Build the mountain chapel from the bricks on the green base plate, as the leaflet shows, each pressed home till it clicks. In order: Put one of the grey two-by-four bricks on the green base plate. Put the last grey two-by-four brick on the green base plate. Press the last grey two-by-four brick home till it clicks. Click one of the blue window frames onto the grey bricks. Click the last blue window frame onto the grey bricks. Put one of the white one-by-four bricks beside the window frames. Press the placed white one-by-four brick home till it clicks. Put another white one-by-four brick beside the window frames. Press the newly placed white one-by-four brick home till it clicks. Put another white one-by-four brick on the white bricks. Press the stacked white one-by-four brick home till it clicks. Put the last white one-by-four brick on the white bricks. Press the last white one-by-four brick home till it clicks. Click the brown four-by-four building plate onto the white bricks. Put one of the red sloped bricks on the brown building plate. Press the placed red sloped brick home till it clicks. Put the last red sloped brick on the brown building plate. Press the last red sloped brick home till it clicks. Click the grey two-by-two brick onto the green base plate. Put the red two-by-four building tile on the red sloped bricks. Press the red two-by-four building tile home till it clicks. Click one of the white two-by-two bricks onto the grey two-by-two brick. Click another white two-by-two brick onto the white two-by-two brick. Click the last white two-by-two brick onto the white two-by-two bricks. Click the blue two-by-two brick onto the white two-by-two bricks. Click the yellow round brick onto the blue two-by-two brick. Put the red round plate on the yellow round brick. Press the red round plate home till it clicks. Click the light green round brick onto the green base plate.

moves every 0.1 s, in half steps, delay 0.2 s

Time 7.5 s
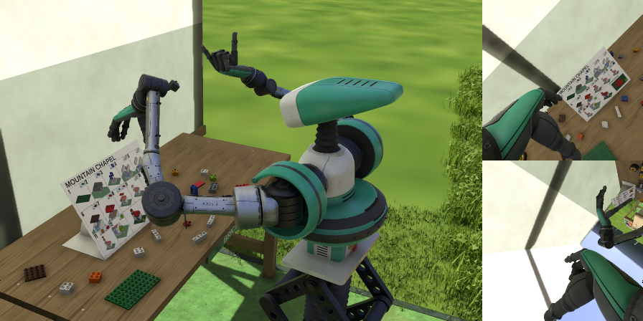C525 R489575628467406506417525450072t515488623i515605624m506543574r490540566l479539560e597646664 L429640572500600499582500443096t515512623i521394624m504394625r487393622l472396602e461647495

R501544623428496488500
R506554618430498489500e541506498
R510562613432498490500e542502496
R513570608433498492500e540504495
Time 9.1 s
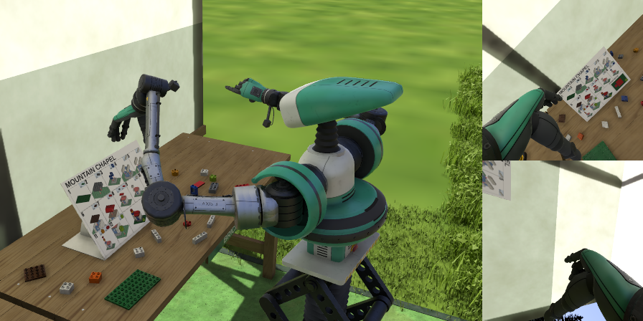C525 R506641707460529587417449478072t515488623i515605624m506543574r490540566l479539560e629649657 L429640572500600499582500443096t515512623i521394624m504394625r487393622l472396602e461647495

R578606526448514497500
R584604520448516497500
R589600514451518496500
R599590501453520495500e544474463
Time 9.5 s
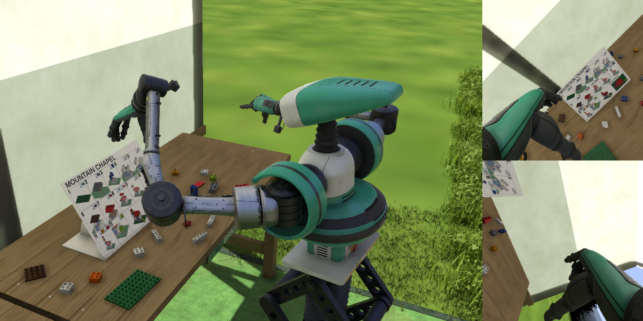C525 R521665714468560573416447506072t515488623i515605624m506543574r490540566l479539560e638645652 L429640572500600499582500443096t515512623i521394624m504394625r487393622l472396602e461647495

R612570485459522494500e552468452
R618552470463522493500e555456440
R623548466466524493500
R623548466464524492500
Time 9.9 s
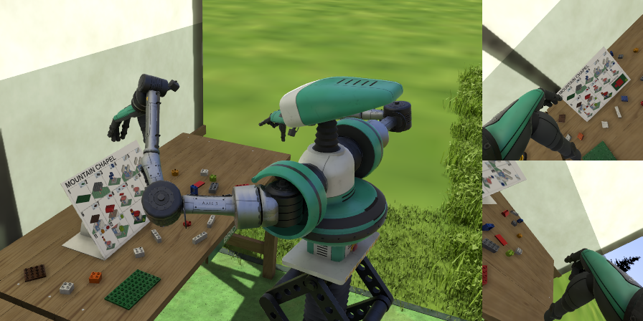C525 R545686713479584551418457537072t515488623i515605624m506543574r490540566l479539560e648640644 L429640572500600499582500443096t515512623i521394624m504394625r487393622l472396602e462646495

R623550466464524492500
R623550466464522492500
R623552466464522492500
R619548468466522493500e476414466
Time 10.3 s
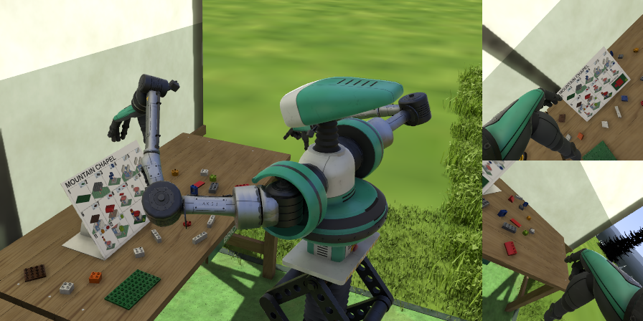C525 R570697705490595531425473560072t515488623i515606624m506543574r490540566l479539560e656628631 L429640572500600499582500443096t515512623i521394624m504394625r487393622l472396602e462646495

R608542474468522493500e488448474
R590534479474518494500e509492476
R569528482478514496500
R546520487486510498500
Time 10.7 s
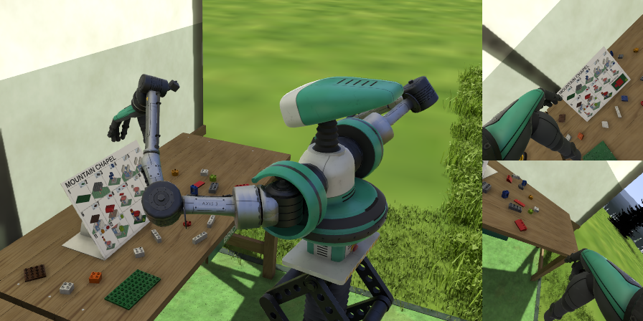C525 R594706698498600509434491575072t515488623i515605624m506543574r490540566l479539560e654613623 L429640572500600499582500443096t515512623i521394624m504394625r487393622l472396602e462646494

R521508492492504498500
hold
R498500499
hold
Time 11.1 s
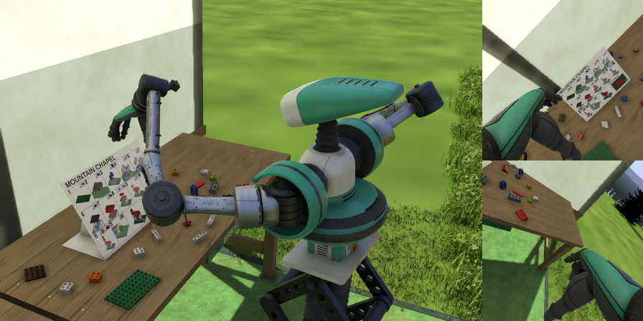C525 R602710696499600501438499579072t515488623i515606624m506543574r490540566l479539560e658615619 L429640572500600499582500443096t515512623i521394624m504394625r487393622l472396602e462646494

R492492503t500505501i500496501
R474474512t500510501i500490501
R452454521t500512501i500488501
R430434531t500511500i500487496
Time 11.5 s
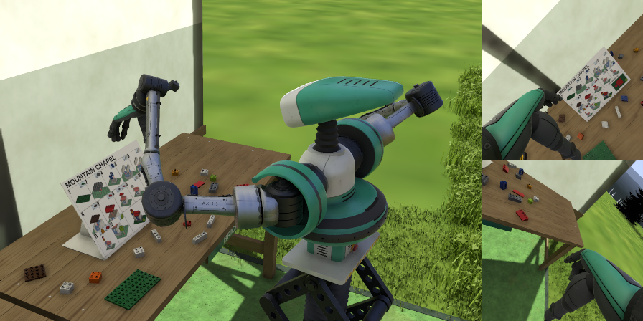C525 R601709696500600501438499579067t515491624i515603625m506543574r490540566l479539560e658615619 L429640572500600499582500443096t515512623i521394624m504394625r487393622l472396602e462646494

R414420536t500511494i500487488
R406412539t500512487i501487483
R408412540t501511483i501489487
R411414537t501509488i501490494e466504548
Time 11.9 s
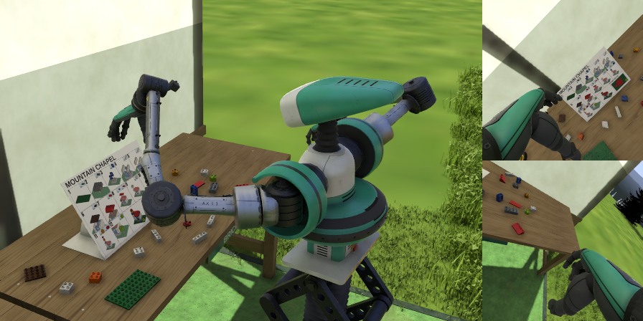C525 R589697701500600500438500578045t515504624i516586621m506543574r490540566l479539560e654613624 L429640572500600499582500443096t515512623i521394624m504394625r487393622l472396602e462646494

R423426532t501511494i501490499
R440442524t500510498i500495500 L500500500501500498500
R461462517t500504499i500495500
R480480508 L501498498
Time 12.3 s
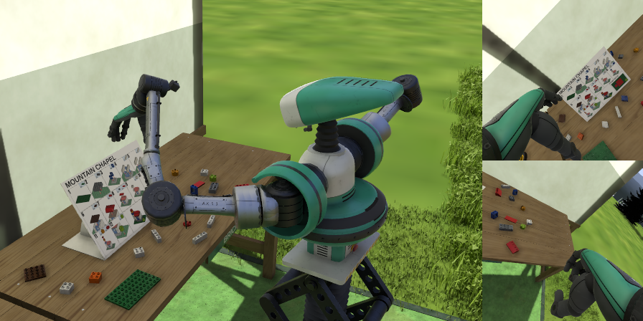C525 R569679710500600500438500579021t517520607i517570608m506543574r490540566l479539560e647614634 L429640572500600499582500443096t515512623i521394624m504394625r487393622l472396602e462646494

R495494502t500499500
Rt500501500
Rt501504500
R494500499501496498500t500501499i500499499 L500500500
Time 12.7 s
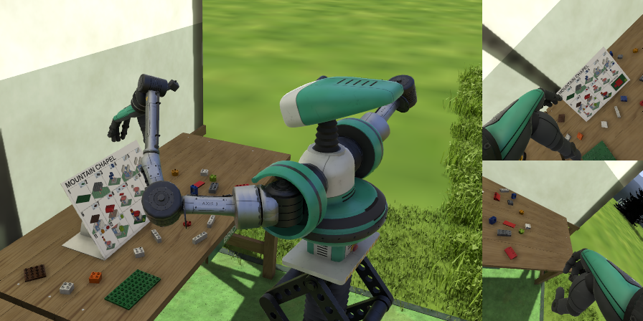C525 R566675711500600500438500579017t517523607i517567608m506543574r490540566l479539560e645616638 L429640572501600499582499443096t515512623i521394624m504394625r487393622l472396602e462646494

R478504496502490496500t500505499i501495498m500500499r500500498l500500499
R455508492504480495500t500500499i500499500m500500501r500500499l500499500
R432514485506468492500t501504499i501496499m500500499r500500499l500500499
R419514483508460493500t500500501i499503501m500500501r500500501l500500501
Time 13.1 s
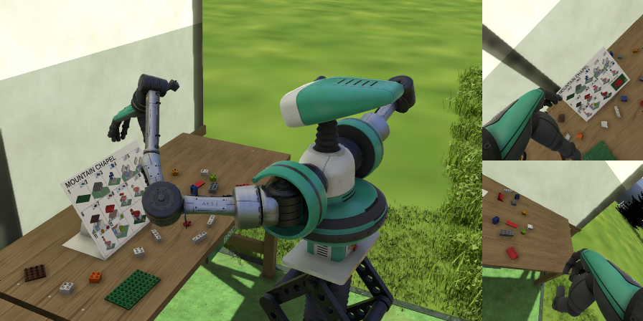C525 R563676711501600501435500576012t517526606i518564607m506543573r490540566l479539559e644617639 L429640571501600499582499443096t515512623i521394624m504394625r487393622l472396602e462646494

R419512483509460495500t500500501
R425508484509464495500i499503501
R429508482509466495500e465558541
R426504489514458502500e464526529
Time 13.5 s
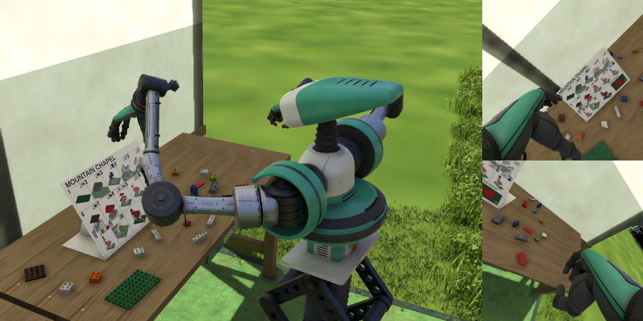C525 R547678708505600508417500556012t517527606i517567608m506543574r490540566l479539560e639626648 L429640572501600499582499443096t515512623i521394624m504394625r487393622l472396602e462646494

R410498497524446509500e457486519
R433496510523454511500e471498515
R493502523514482509500e507556508
R545508535503504508500
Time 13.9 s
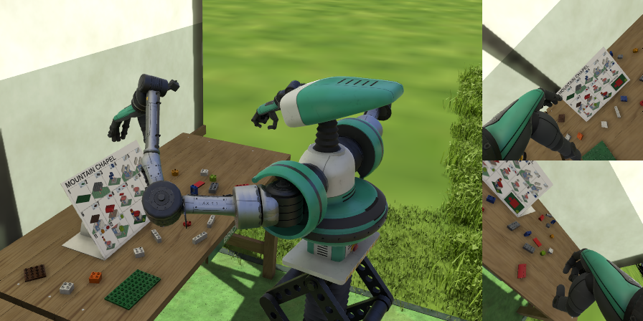C525 R531679707499598521404494527013t517527606i517567608m506543574r490540566l479539560e631631654 L429640572500600499582499443096t515512623i521394624m504394625r487393622l472396602e462646494

R570514538499512506500e526670492
R584518547500518504500e514666480
R588540542495522502500e509626471
R560582513483522498500
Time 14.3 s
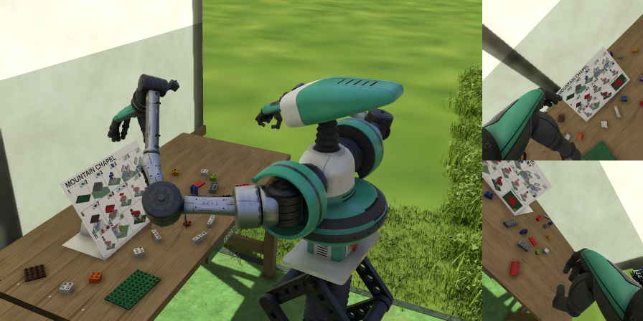C525 R540680714495597524405488528013t517527606i517567608m506543574r490540566l479539560e634651655 L429640572501600500582499443096t515512623i521394624m504394625r487393622l472396602e462646494

R529608485473520496500
R514606476473516496500
R510584480478512496500
R507564486483510498500
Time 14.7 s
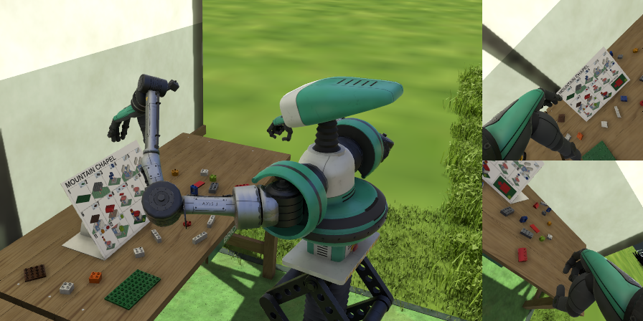C525 R551698715498599512410493543013t517527606i517567608m506543574r490540566l479539560e636672649 L429640571501600500582499443096t515512623i521394624m504394625r487393622l472396602e462647494

R505542489489506499500
R503520493
R501504498498502499500
hold
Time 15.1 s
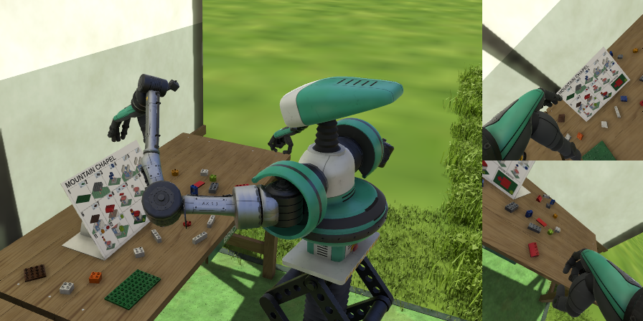C525 R552710712499600501412499548013t517527606i517567608m506543574r490540566l479539560e636676647 L429640572501600499582499443096t515512623i521394624m504394625r487393622l472396602e462646494

R500498500500500500500
B500500501
B500498506
B499495515
B499491525
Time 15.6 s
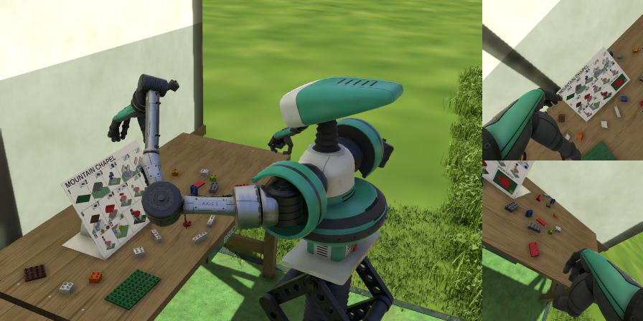C525 R552710712499600501413499548013t517527606i517567608m506543574r490540566l479539560e636676647 L429640572501600499582499443096t515512623i521394624m504394625r487393622l472396602e462646494

B498488535
B498485543
B498483551
B498480558
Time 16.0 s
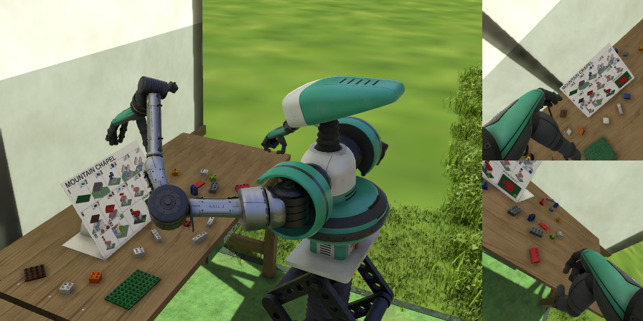C525 R543710713499600501410499543013t517527606i517567608m506543574r490540566l479539560e631677653 L429640564501600500586499448096t515512623i521394624m504394625r487393622l472396602e467646490

B498478566
B498476572
B498474576
B498472580
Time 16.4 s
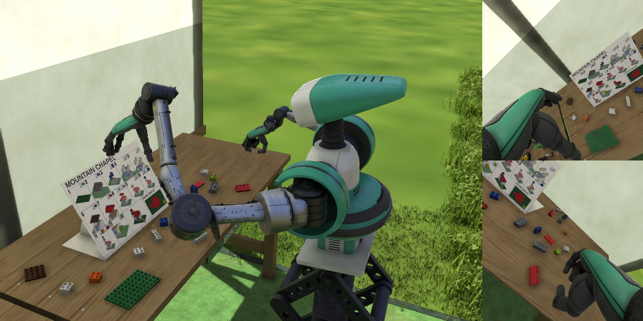C525 R521710712499600501404499528013t517527606i517567608m506543574r490540566l479539560e617676667 L432640547501600500593499463096t515512623i521394624m504394625r487393622l472396602e482646479

B498472584
B498471586
B498471587
R500500500 B498470587
